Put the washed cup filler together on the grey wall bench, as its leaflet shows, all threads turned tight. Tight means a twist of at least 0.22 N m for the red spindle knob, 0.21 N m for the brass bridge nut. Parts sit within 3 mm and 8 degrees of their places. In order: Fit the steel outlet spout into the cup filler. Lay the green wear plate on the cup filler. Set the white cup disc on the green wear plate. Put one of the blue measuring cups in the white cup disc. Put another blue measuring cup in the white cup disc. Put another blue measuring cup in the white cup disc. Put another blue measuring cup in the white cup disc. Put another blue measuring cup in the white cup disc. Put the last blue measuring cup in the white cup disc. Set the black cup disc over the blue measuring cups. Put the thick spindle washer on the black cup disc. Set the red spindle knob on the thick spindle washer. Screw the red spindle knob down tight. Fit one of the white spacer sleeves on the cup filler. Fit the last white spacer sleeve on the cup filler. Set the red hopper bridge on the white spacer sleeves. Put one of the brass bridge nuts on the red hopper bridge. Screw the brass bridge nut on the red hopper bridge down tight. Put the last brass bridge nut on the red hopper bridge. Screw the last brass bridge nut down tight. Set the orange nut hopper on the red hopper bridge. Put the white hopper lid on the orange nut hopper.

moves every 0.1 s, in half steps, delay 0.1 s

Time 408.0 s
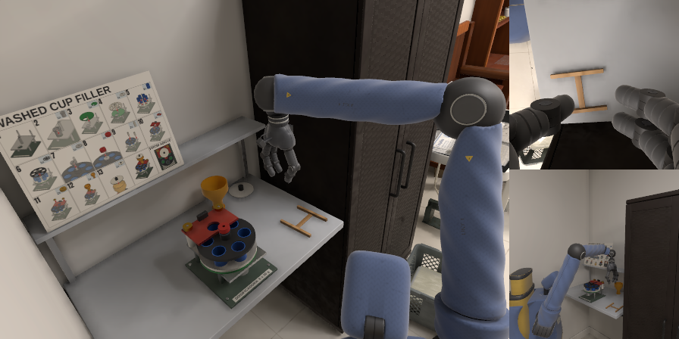C532 R508649485498600503434496575052t500462677i515536678m485536678e599571409

R466500509515440506500t500474500i500527500m500526500e528512523
R449504515518432506500
R437508521522428504500
R431508523525428503500
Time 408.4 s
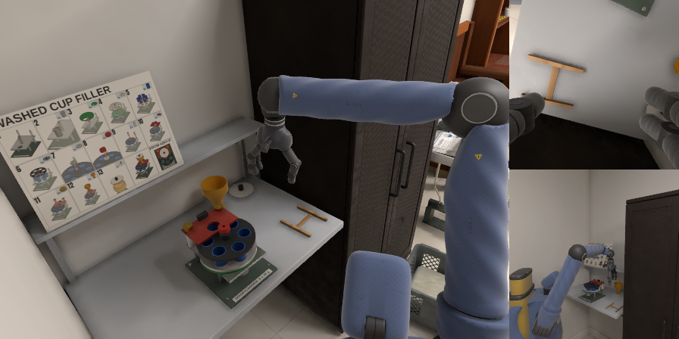C532 R500649489490599512407486535108t500434677i515565679m485564678e602573412

R422510524526426502500e487504510
R420512528527426500500e480506513
R417514528531426498500e482516531
R415516531534428498500
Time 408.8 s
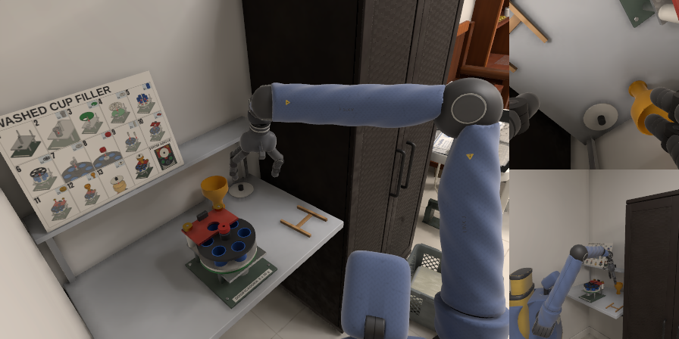C532 R483652495480595523404486477111t500432677i515566678m485566678e596574416

R408518536535432496500
R404518536535438496500
R410520538531452498500
R421526536523470502500e457518525
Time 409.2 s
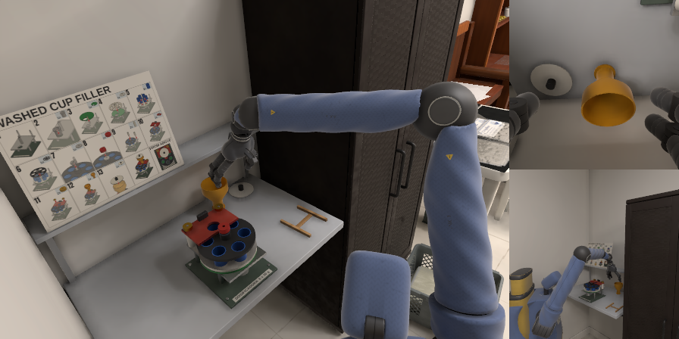C532 R462656504470589534427501432111t500432677i515566678m485566678e586577420

R442536532511492508500e469522535
R459540525500508513500e485528544
R477538518497510510500
R486530509498506506500
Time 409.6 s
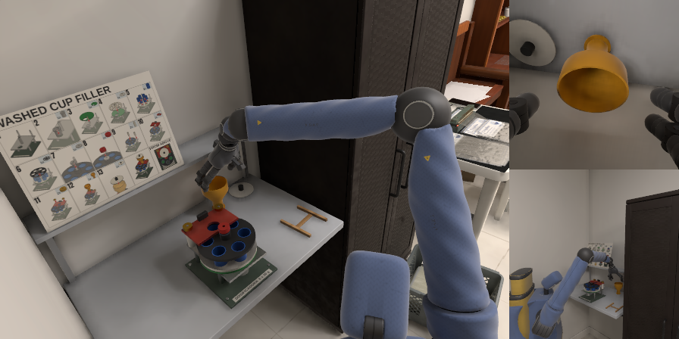C532 R451664511464585538430502429111t500432677i515566678m485566678e581582426

R492516501
hold
R498498499
hold
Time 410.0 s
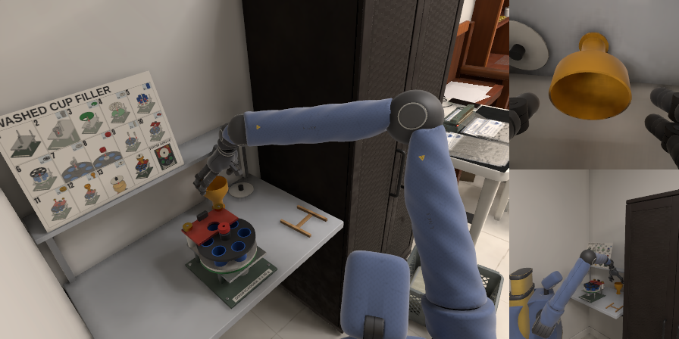C532 R450668512463585538428500430111t500432677i515566678m485566678e581583428

hold
hold
R500498500
hold
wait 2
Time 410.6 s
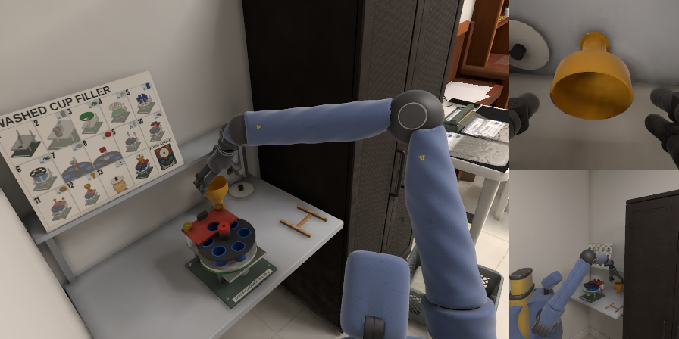C532 R450668512463585538428500430111t500432677i515566678m485566678e581583428

R498510503
R494522508
R492532511
R489534512
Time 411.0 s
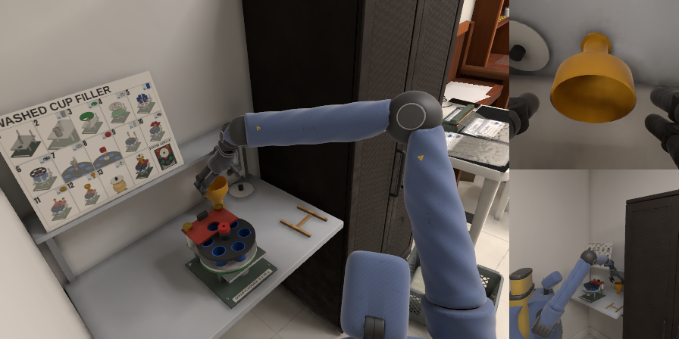C532 R449671514463585538428500430111t500432677i515566678m485566678e580585431

R488528509e486512515
R492520504
R496508499
hold
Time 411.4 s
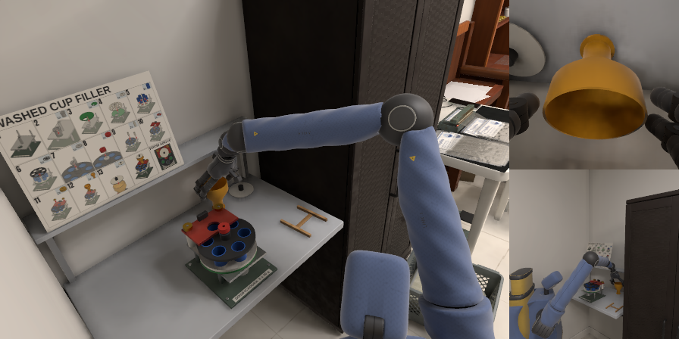C532 R447677516463585538428500430111t500432677i515566678m485566678e578586433

hold
Rt500507500i500497500m500496500
Ri500496500m500495500
R498498499i500496500
Rt500501500i500496500m500495500
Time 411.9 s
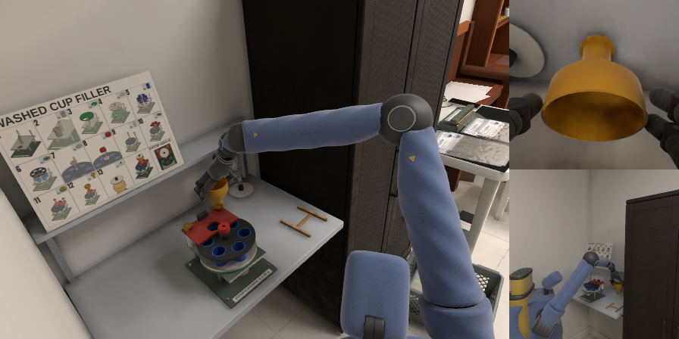C532 R447677516463585538428500430102t500438677i515564678m485562678e578587433

Ri500495500m500495500
Rt500501500m500495500
Rt500502500i500495500m500495500
Rt500503500i500495500m500495500
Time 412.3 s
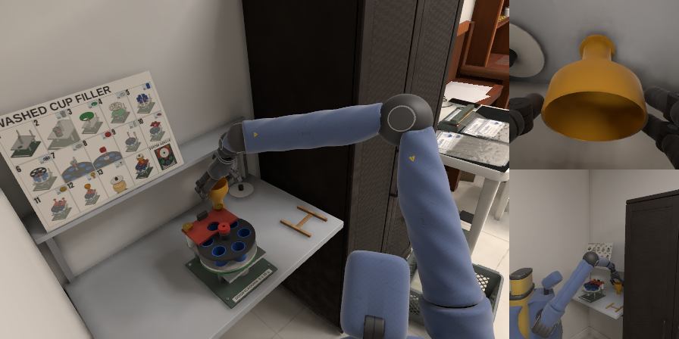C532 R447677516463585538428500430097t500439677i515559678m485557678e578587433

Rt500499500i500495500m500501500
Ri500495500m500501500
Rt500501500i500499500m500499500
Rt500507500i500497500m500495500
Rt500513500i500494500m500491500
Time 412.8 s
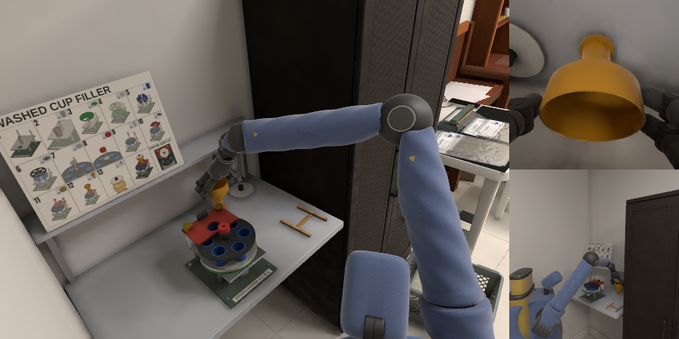C532 R447677516463585538428500430094t500439677i515555678m485556678e578587433

Rt500515500i500490500m500489500
R500496497
R506484489503496500500t500514499i500488499m500488499
R513468480505492496500i500489499
R518454466508484493500
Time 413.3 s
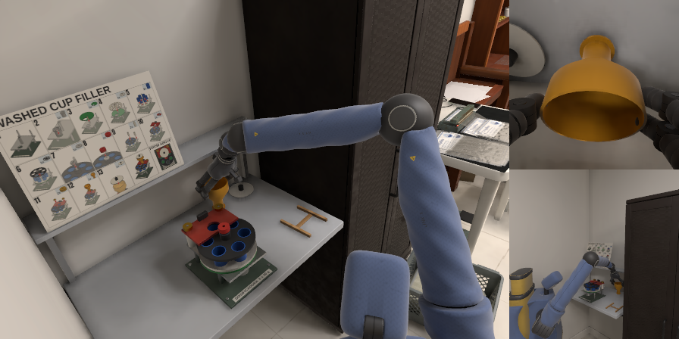C532 R449675515463585538430501429092t500441677i515554678m485555678e580585431

R519444454510476490500e523468455
R519432444510474490500e524462443
R519424434510474490500e532464444
R518420429510476490500e539476464
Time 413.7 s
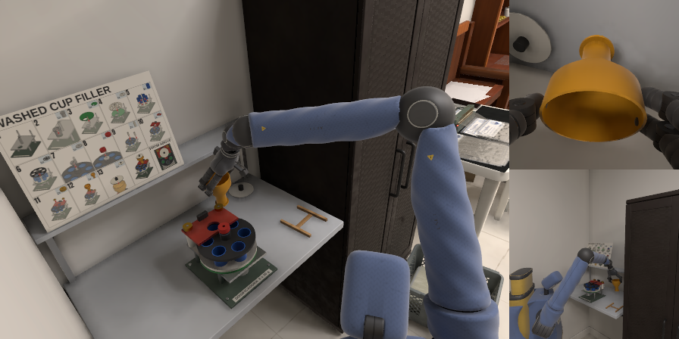C532 R453662504462584538444511418092t500440677i515554678m485555678e587576419

R516416425510476490500e537478460
R513418422507478490500e532478457
R508418416506478492500e532484467
R504424414505482494500e531490481
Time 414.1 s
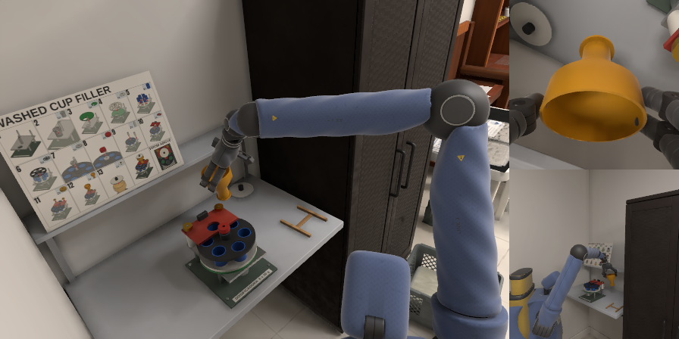C532 R457644487461584537460521411092t500441677i515554678m485555678e595572410

R502432410501488496500e529496491
R497450406494496501500e525498496
R493468402491500506500e524508515
R490488410487506508500e520514527
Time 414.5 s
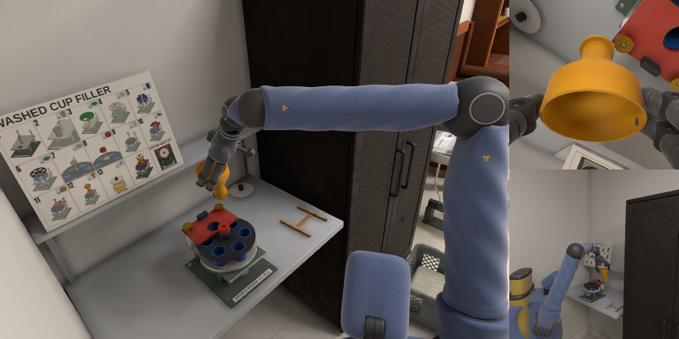C532 R457632467458584534467521408092t500441677i515554678m485555678e602571409

R490504423483512510500e515512526
R491516438480514510500e516516532
R492524457480516510500e516520539
R497528478484512508500e511520538
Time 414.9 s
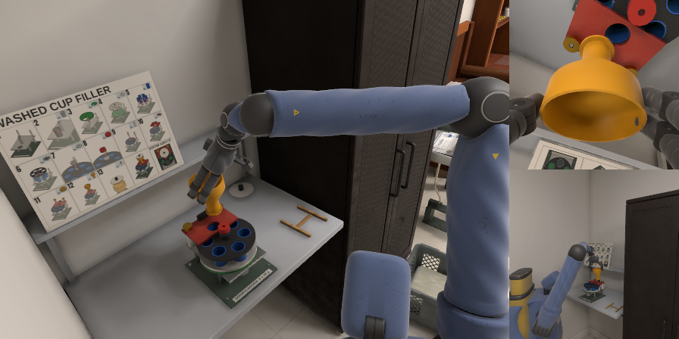C532 R456633452455585528458507410092t500441677i515554678m485555678e605574414

R499526492489506504500e509516532
R498514496
R497504498
hold
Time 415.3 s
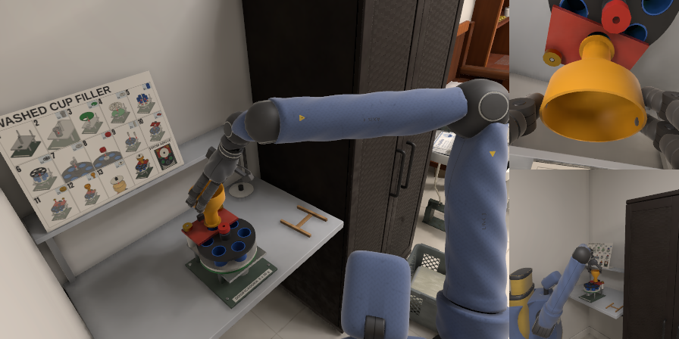C532 R456638450453585525454500411092t500441677i515554678m485555678e606576418

hold
hold
R498502496501500498500
R498504493502500497500
R496504495
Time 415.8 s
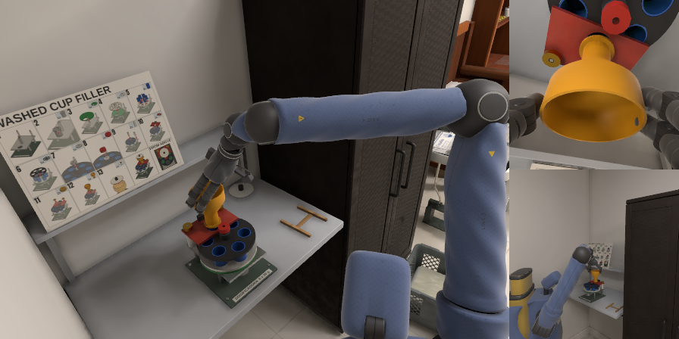C532 R455639450454585525454501411092t500441677i515554678m485555678e606576418

R498504496
R498508499
R498508499
R497508498
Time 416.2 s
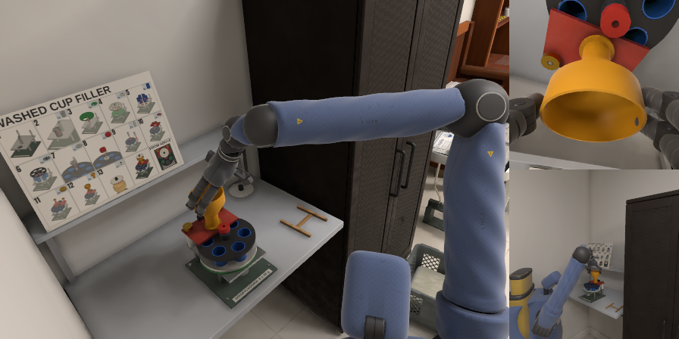C532 R455641450454585525454501411092t500441677i515554678m485555678e605576418

R498508496
R500510497
R500508497
hold
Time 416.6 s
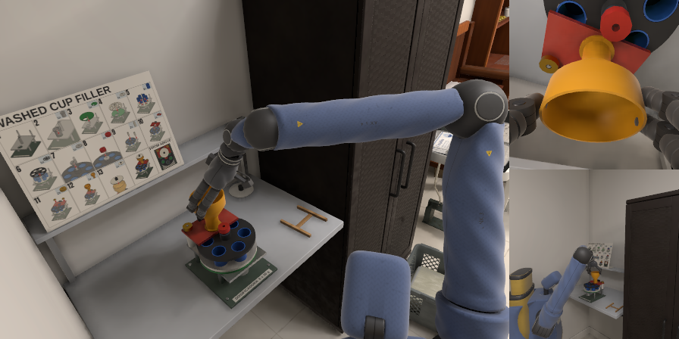C532 R455642449454585525454501411092t500440676i515554678m485554678e606576419

R497498498
hold
hold
hold
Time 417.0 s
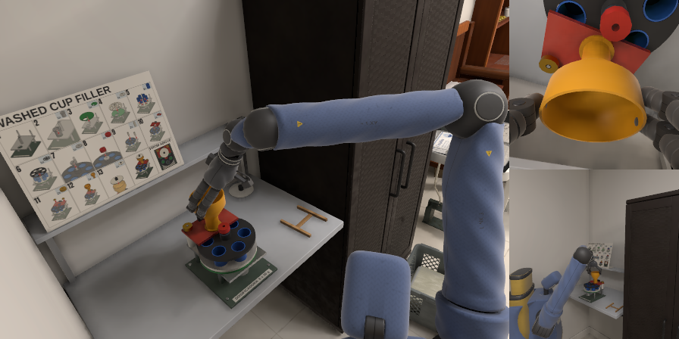C532 R455642449454585525454501411092t500440676i515554678m485555678e605576419

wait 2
Ri500491500m500490500
Rt500507500i500496500m500495500
R500500497t500499500i500501500m500501500
Rt500498500i500501500m500501500
Rt500497500i500503500m500503500
Rt500497500i500504500m500504500
Rt500492500i500510500m500510500
Rt500494500i500510500
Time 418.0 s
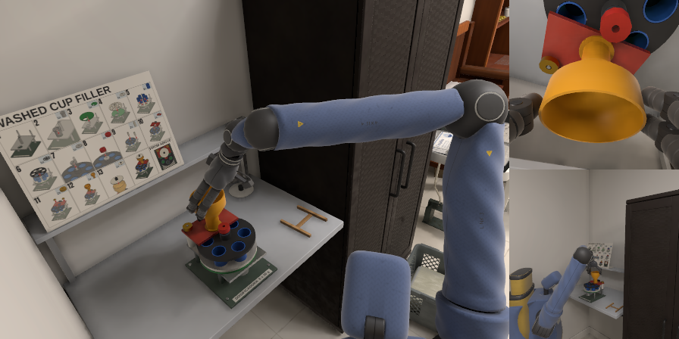C532 R455642449454585525454501411100t500436676i515558678m485559678e606577419

Rt500497500i500507500
hold
hold
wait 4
R498484499
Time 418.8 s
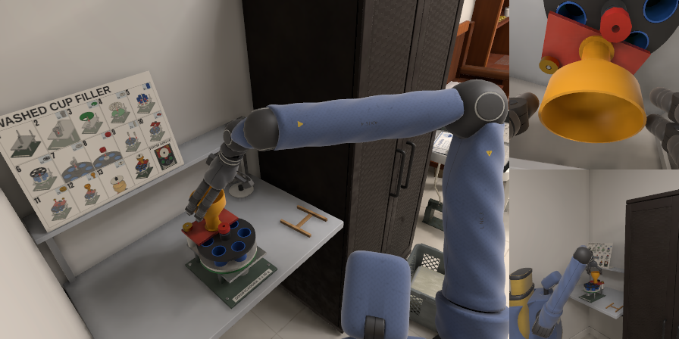C532 R455642449454585525454501411112t500432676i515566678m485566678e606577419

R498460499
R497452498
R497456498
R498472499
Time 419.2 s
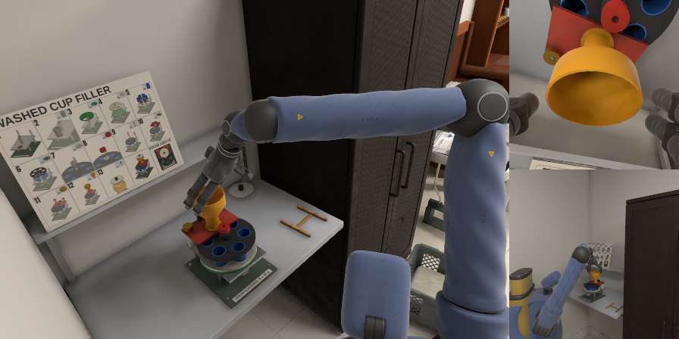C532 R455635449454585525454501411112t500432676i515566678m485566678e605575416

R498488499
hold
hold
hold
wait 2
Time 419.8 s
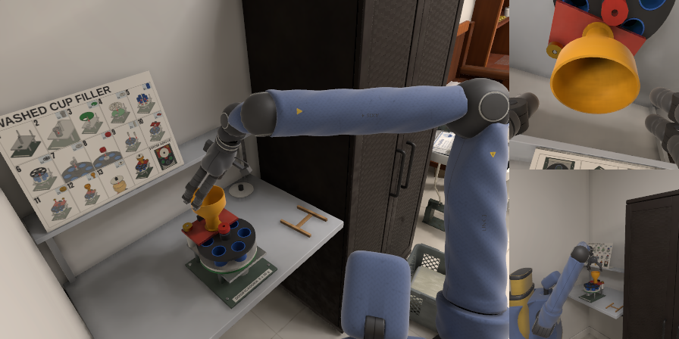C532 R455632449454585525454501411112t500432676i515566678m485566678e605575416

R498498496
hold
R497498498
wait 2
R498496499496512502500t500510500i500495500m500494500
R499492502489524504500t500516500i500488500m500487500e496500502
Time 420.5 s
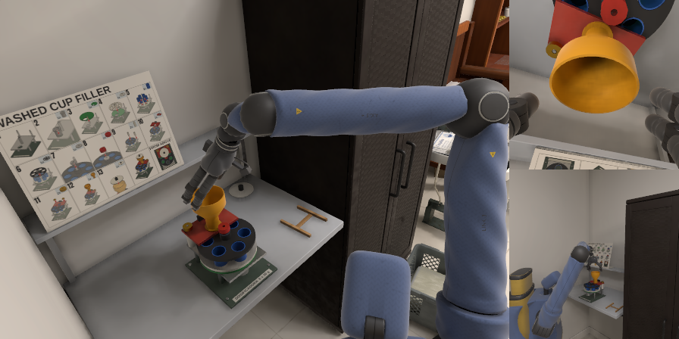C532 R455632450455585525453501412111t500432676i515566678m485566678e604574416

R500490513484534508500i500488500e497504508
R504490528482542511500t500506500i500488500m500488500e499510519
R512494558480550513500i500488500m500488500e499516529
R518500586480552513500t500502500i500488500m500488500e498518533
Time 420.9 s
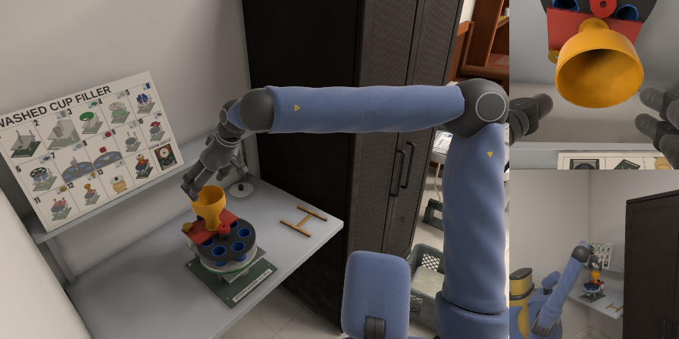C532 R456630455456585527430486430083t500447677i515552678m485552678e604576419

R522514601486546509500t500505500i500488500m500488500e498520536
R524530605492538507500t500511500i500488500m500488500e497522538
R525546601499528502500t500512500i500488500m500488500e497524538
R523558594504520498500t500512500i500488500m500488500e497524538
